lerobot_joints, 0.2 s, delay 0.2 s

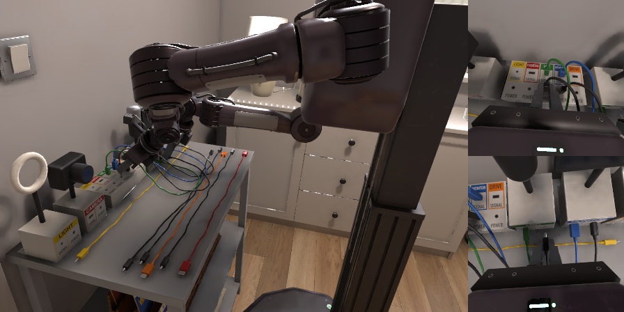R joints 6 -3 -11 92 21 -72 -10, 567 -166 50, 43 0 -91, -1 -100 0, 11. L joints 78 11 -114 76 -36 -45 143, 629 9 80, 71 -1 -71, -1 -100 0, 11. Torso joints 785. Base. Camera 125 759 567, 19 -87 -45, -97 -24 5
{"right_j1.pos": 6.1, "right_j2.pos": -2.7, "right_j3.pos": -10.9, "right_j4.pos": 91.9, "right_j5.pos": 20.9, "right_j6.pos": -72.3, "right_j7.pos": -10.2, "right_grip.pos": 10, "left_j1.pos": 77.7, "left_j2.pos": 11.5, "left_j3.pos": -113.9, "left_j4.pos": 75.7, "left_j5.pos": -36.4, "left_j6.pos": -45.1, "left_j7.pos": 143.2, "left_grip.pos": 10, "t1.pos": 784.8, "forward.pos": 0.0, "left.pos": 0.0, "turn_left.pos": 0.0}

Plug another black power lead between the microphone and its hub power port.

{"right_j1.pos": 7.5, "right_j2.pos": -3.1, "right_j3.pos": -10.5, "right_j4.pos": 90.3, "right_j5.pos": 20.4, "right_j6.pos": -72.1, "right_j7.pos": -10.2, "right_grip.pos": 0, "left_j1.pos": 77.5, "left_j2.pos": 11.2, "left_j3.pos": -114.0, "left_j4.pos": 75.1, "left_j5.pos": -36.0, "left_j6.pos": -44.8, "left_j7.pos": 143.0, "left_grip.pos": 0, "t1.pos": 784.8, "forward.pos": 0.0, "left.pos": 0.0, "turn_left.pos": 0.0}
